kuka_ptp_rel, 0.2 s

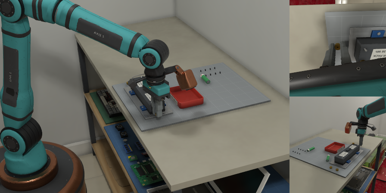R joints 27 6 105 0 70 -53, 632 -285 50, -1 1 -100, -45 89 1, 14. Camera 541 -1786 898, 3 89 -46, 100 -7 -7

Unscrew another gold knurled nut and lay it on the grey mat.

PTP_REL {A1 0.11, A2 0.22, A3 0.90, A4 0.10, A5 -1.29, A6 22.06}
GRIP(0.0)
